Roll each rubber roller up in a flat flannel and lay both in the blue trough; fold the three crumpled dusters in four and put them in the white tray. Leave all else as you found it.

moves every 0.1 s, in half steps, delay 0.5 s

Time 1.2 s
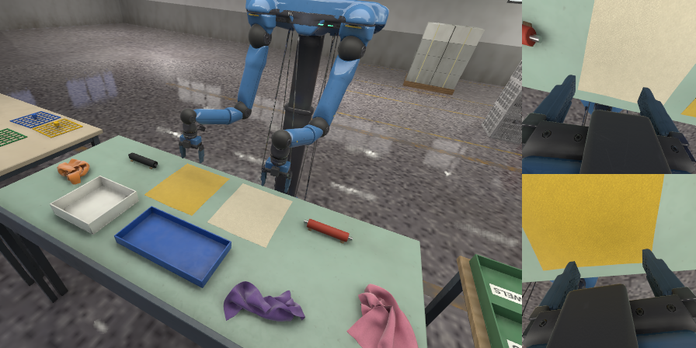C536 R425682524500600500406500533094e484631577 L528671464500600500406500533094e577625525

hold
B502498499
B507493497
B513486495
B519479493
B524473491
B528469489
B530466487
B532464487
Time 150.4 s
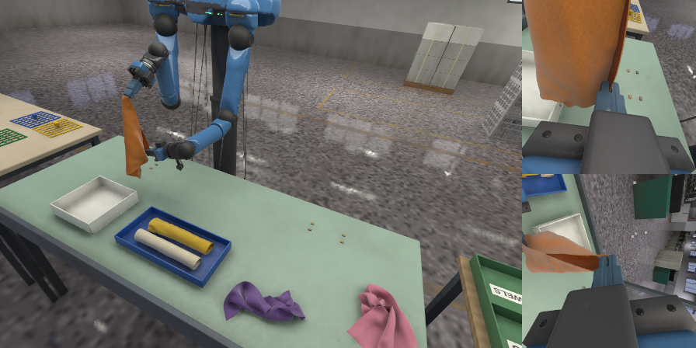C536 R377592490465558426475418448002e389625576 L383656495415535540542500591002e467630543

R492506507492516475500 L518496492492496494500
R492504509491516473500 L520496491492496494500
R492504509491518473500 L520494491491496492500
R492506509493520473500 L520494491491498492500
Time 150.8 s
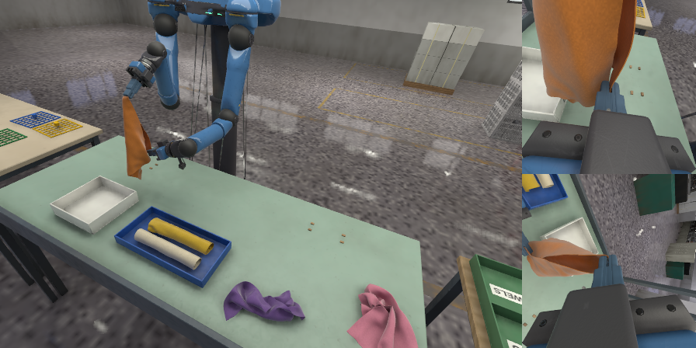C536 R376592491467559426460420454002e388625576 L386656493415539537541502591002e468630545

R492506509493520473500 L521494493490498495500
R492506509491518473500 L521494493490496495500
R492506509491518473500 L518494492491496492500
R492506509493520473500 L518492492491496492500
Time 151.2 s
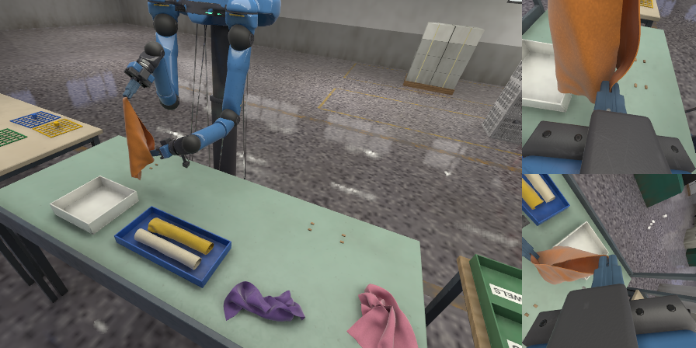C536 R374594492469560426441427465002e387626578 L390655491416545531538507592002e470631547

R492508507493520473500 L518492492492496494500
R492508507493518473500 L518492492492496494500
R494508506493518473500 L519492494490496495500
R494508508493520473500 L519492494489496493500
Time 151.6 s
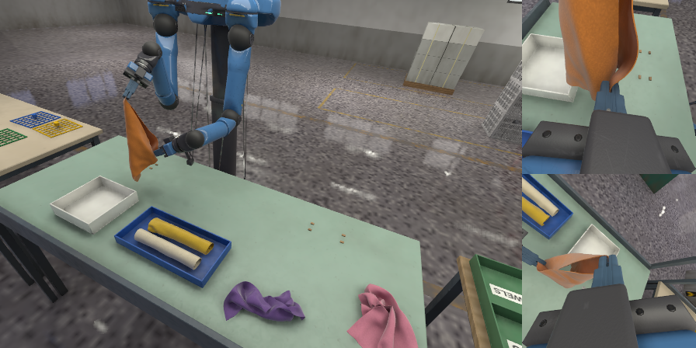C536 R373595494471562427425438478002e385627579 L395654490418550527537511592002e472632549

R492508509493522473500 L519490494489496493500
R494510508493522473500 L520490491489496493500
R494510508493520473500 L520490491492496494500
R494510508495520472500 L519490494492496494500
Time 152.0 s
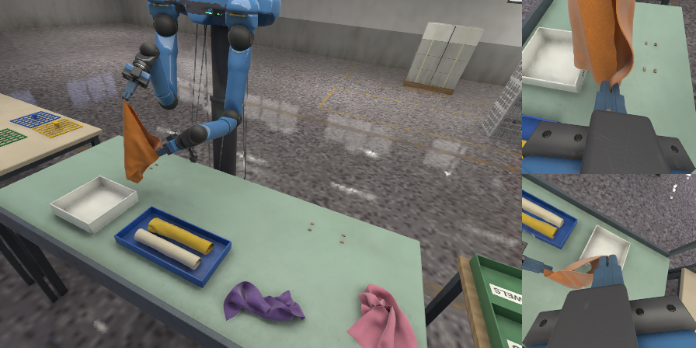C536 R371597496474564428410457495002e384627580 L399652488420557520534516593002e473632550

R494512506495522472500 L519490494489496493500
R494512506495522472500 L518488492489496493500
R496512508493522473500 L516486493489496493500
R496512508493522473500 L517488494490496495500
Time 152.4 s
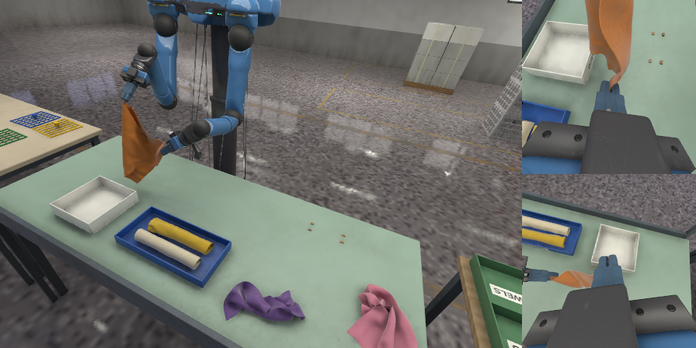C536 R369599498476566428403477512002e383628582 L404650486423562512532521592002e474633553

R496512506495522472500 L517488494490496495500
R497512505495522472500 L515486495489496493500
R498514507495522472500 L515488495491496492500
R498514507495522472500 L517486494492496494500
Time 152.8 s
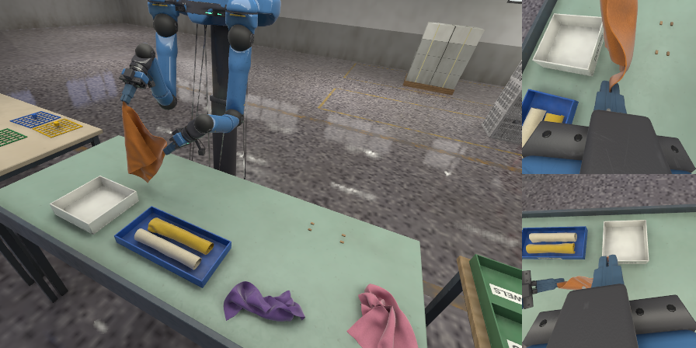C536 R368602499479568429404499528002e381629584 L408648484426567505530526592002e475633554

R497514505495522472500 L516484493490496495500
R497514505497522472500 L515486493489496493500
R498516507497522472500 L515486495489496493500
R497516505496522474500 L515484495490496495500
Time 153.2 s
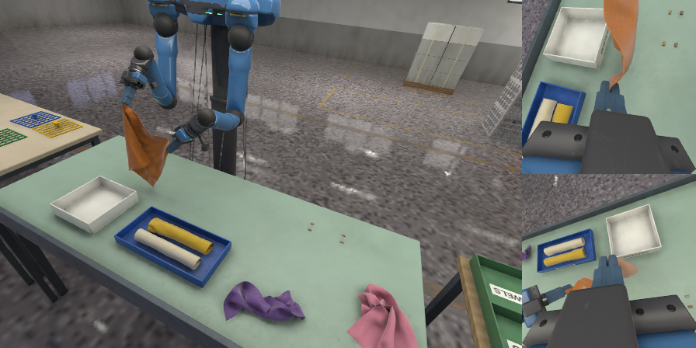C536 R367605500481569430412520544002e380630587 L412645483429570498529532590002e475633556

R499514504496522474500 L513484496490496495500
R500514506498522473500 L513484496489494493500
R499516504498522473500 L511484496490494495500
R501516504498522475500 L511486496492496494500
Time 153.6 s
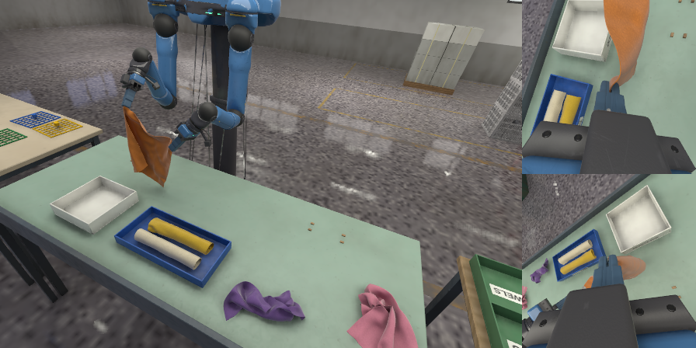C536 R367608502484570431428540557002e380631590 L415642482433573490528537588002e476633556

R501514504498522475500 L510486497492498494500
R503514503498522475500 L510484497490496495500
R503516503498524473500 L510482497490496495500
R503518503498524473500 L510482497489496493500
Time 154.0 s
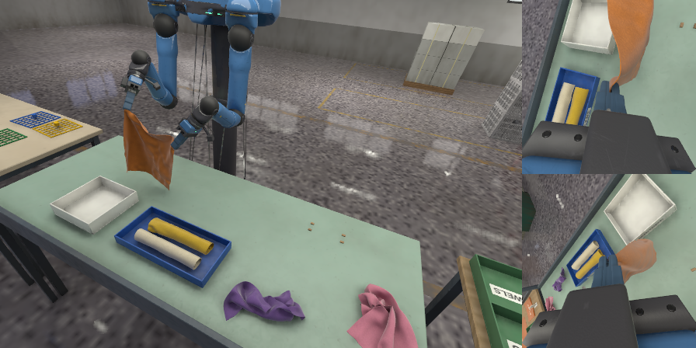C536 R366611503487572431448554566002e379632593 L419639481437575482527543586002e476633558

R505518503498524473500 L510482497489496493500
R505518503500524473500 L510482499490496495500
R505518503500524473500 L508484498490496495500
R503516503498522475500 L508484498490496495500
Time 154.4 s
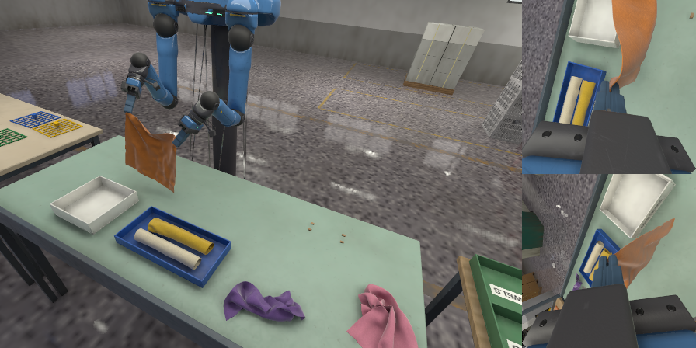C536 R367615503489573433472563572002e379632595 L421635480441576475526548584002e476634559

R503514503499522477500 L508484498490496495500
R505514503499520477500 L508484498490496495500
R504514501500518479500 L506486500492496496500
R503512501501518483500 L506486500492496496500
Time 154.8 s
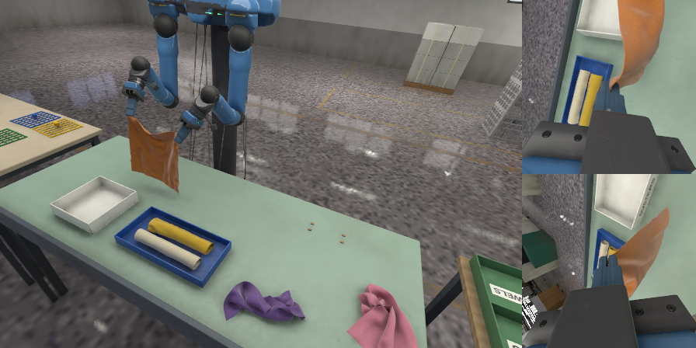C536 R367619504492574433500567574002e380633598 L423631479445577467526553581002e476634559

R503510501501514485500 L506490498494498496500
R503508501500512487500 L504492499495498497500
hold
L500498500
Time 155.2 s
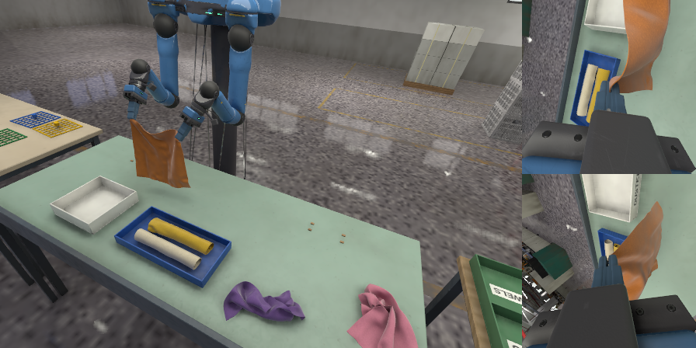C536 R368623504495575434524565572002e380633601 L425628478450576460526558577002e476634560

hold
R500500500
hold
hold
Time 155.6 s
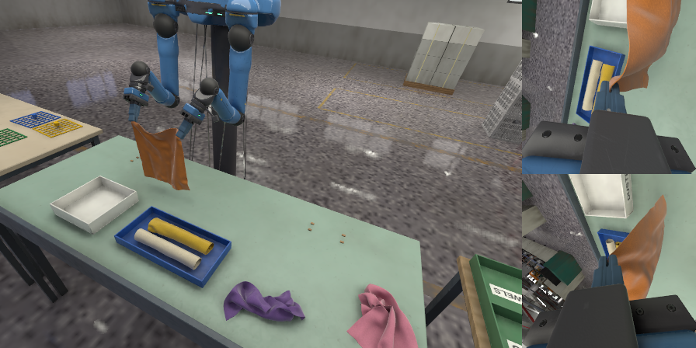C536 R369625505496576435540561568002e380633602 L426626478453576455526561575002e476634561

hold
hold
hold
hold
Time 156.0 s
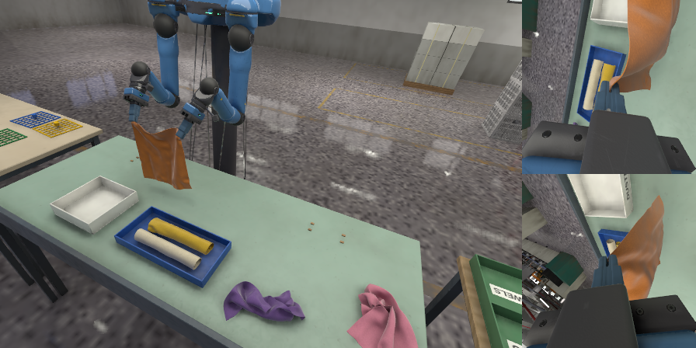C536 R369625505496576435541561568002e380633602 L426626478453576455526561575002e476634561

hold
hold
hold
hold
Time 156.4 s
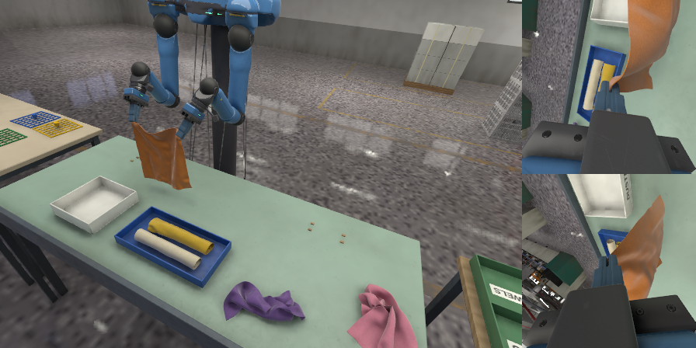C536 R369625504496576435541561568002e380633602 L426626478453576455525561575002e476634561

hold
hold
hold
hold
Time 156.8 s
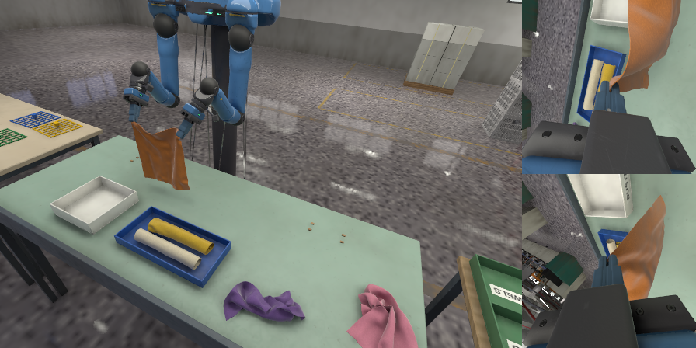C536 R369625504496576435541561568002e380633602 L426626478453576455525561575002e476634561

hold
hold
hold
hold
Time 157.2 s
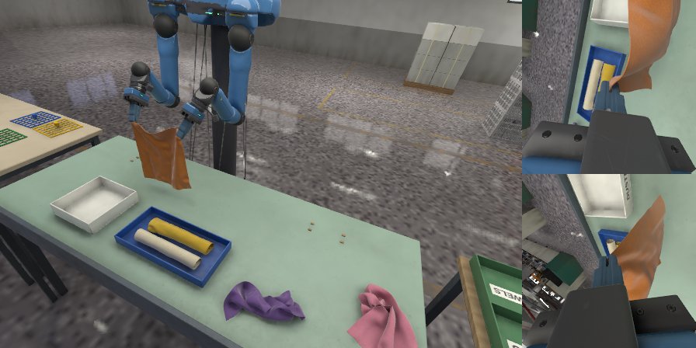C536 R369625505496576435541561568002e380633602 L426626478453576455525561575002e476634561

hold
hold
hold
hold
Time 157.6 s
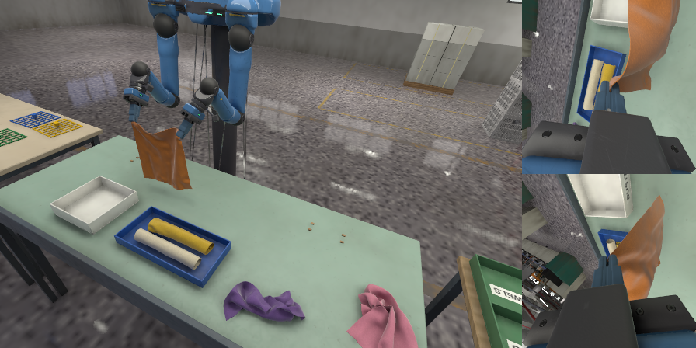C536 R369625504496576435541561568002e380633602 L426626478453576455525561575002e476634561

hold
R504504511499500498500 L506504511498500494500
R509508522499500496500 L511508522496498489500
R512510530498498494500 L516510529496494487500
R514510536498498492500 L517510532493494485500
R514512537498498492500 L517512534493494484500
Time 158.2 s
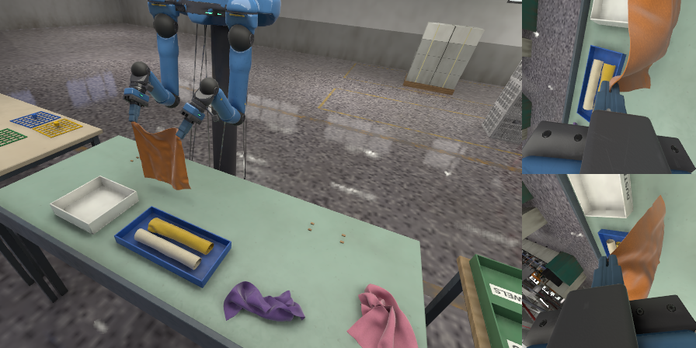C536 R369625504496576435541561568002e380633602 L426626478453576455525561575002e476634561

R514512537500498494500 L518514536494494483500
R514514536500498494500 L517514534494494483500
R515516533498498494500 L519516532494494483500
R512516532498498494500 L518514528495496485500
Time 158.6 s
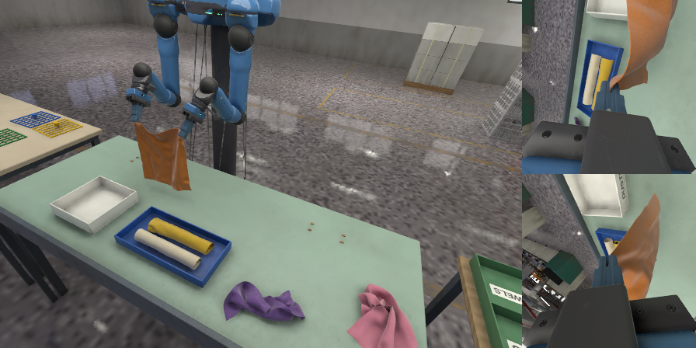C536 R371627508498575434542560568002e381634608 L428627482459578452528561574002e477634565

R511514528500498494500 L514514525496496487500
R506516519501498496500 L511514520497496490500
R504516511 L506516513500498494500
R501516504502500499500 L501516502
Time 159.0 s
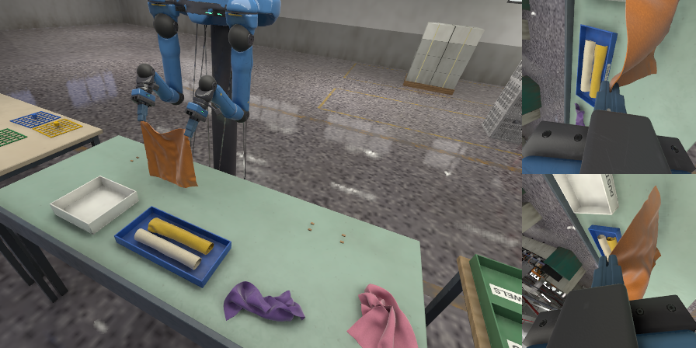C536 R374630517503575433544559568002e382634619 L432630490472580447532560573002e482634573

R499518496504500499500 L498516494501500497500
R497518490 L498518492
R494516489502500499500 L494518489504500499500
R494516489504500499500 L494516487
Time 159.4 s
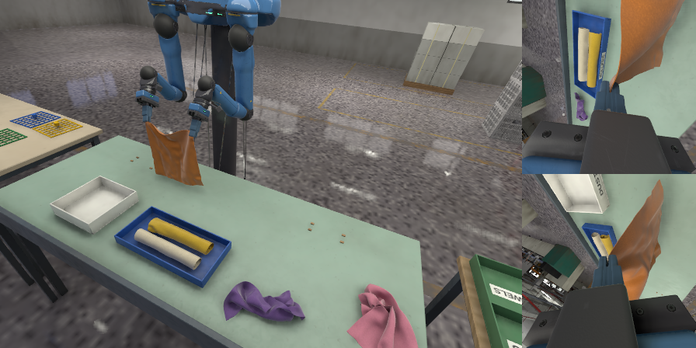C536 R376633523507574433545557568002e384633628 L435634495481580443536559572002e487634579

R494516487 L494516487502500499500
R493516484503498497500 L491518486504500499500
R493516484 L491516484504500499500
R490518482504500499500 L492518482504500499500
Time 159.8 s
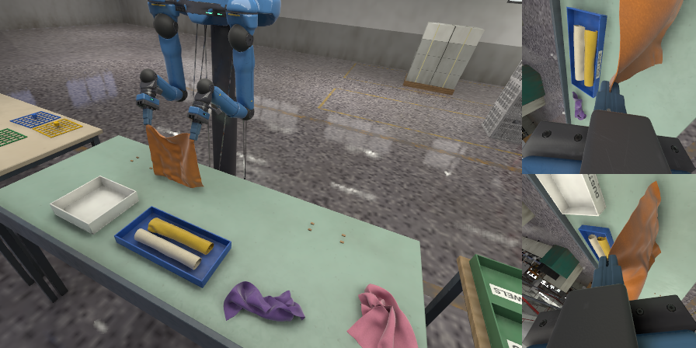C536 R376637522508575434545556570002e384633629 L435637495483581444537558573002e488633579

R491518480504500499500 L491518480503500497500
R491518478504500499500 L491516478503500497500
R488518477504500499500 L488516477504500499500
R488518477504498499500 L488518477504500499500
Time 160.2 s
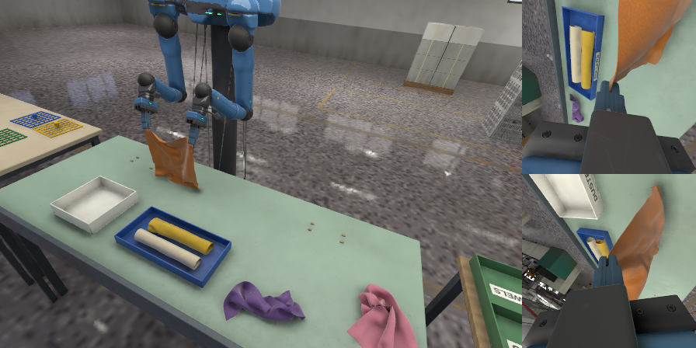C536 R374641519510576436545554571002e384634625 L434641492484583446537555575002e486634577

R488518477504498499500 L488518475
R488518475 L488520477502500499500
R488520477502500499500 L490520476
R490520476 L490520476
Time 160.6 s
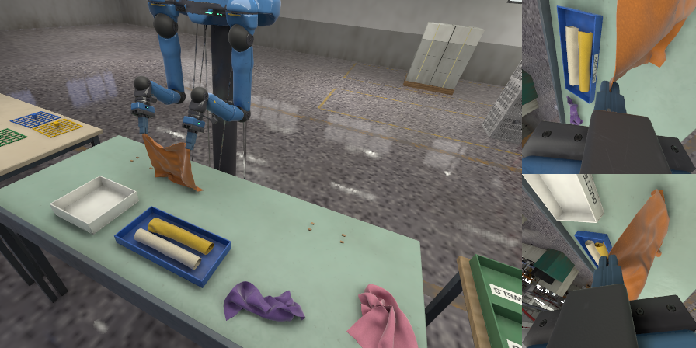C536 R372645515511578438545551573002e383634621 L432645487486585449538552576002e482634573

R490522476 L488522477
R488524475 L488522475
R488526475 L487524473
R487526473 L487528473
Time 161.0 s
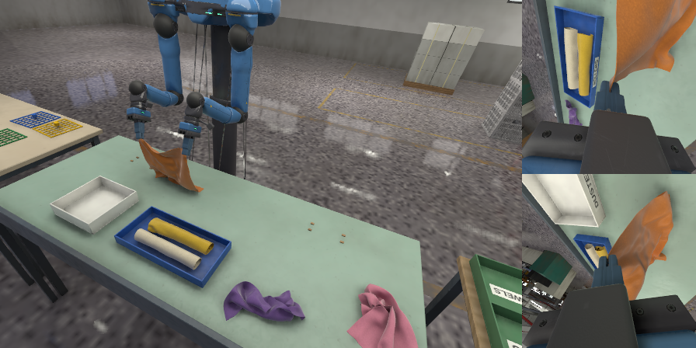C536 R370649510512579440545549574002e382634615 L429649482486586451538551577002e479634569

R486526471 L487528473
R487528473 L487528473
R487528473 L487528473
R487528473 L489528472
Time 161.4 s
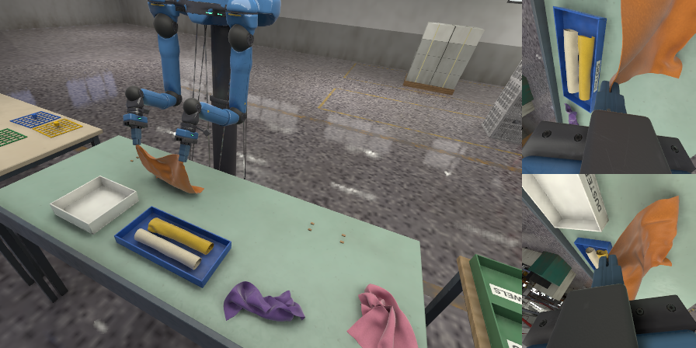C536 R367655503512580441545549575002e381634611 L426655476486586451538550578002e477634566

R488528475 L489528474
R488526477 L488524477
R488524477 L489524478
R489522480 L489522478
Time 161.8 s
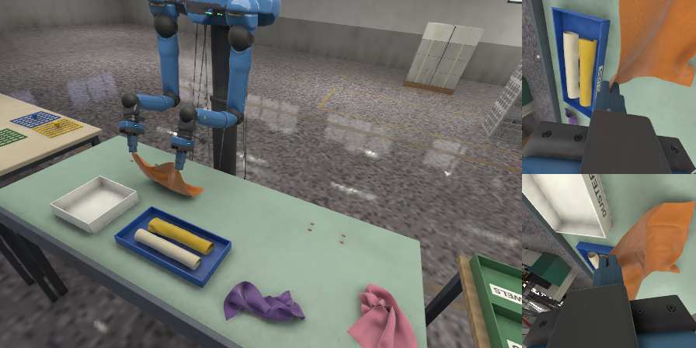C536 R365660498512580441545549575002e379634606 L424660471486586451538550578002e474634562

R492520482 L492520482
R493516484 L493516485
R494512487 L494512487
R496506495 L496506493
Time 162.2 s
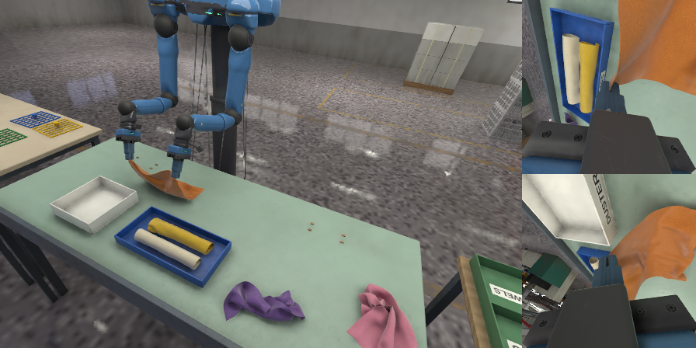C536 R361667491512580441545549575002e378633601 L421668464486586451538550578002e472633558

hold
hold
hold
hold
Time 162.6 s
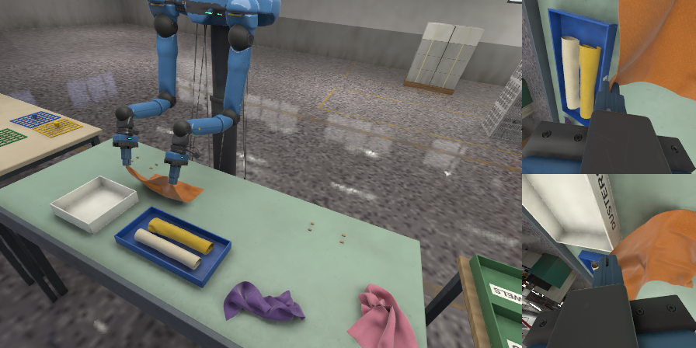C536 R359672487512580441545549575002e376632597 L419672460486586451538550578002e470633555

R502500499
hold
hold
hold
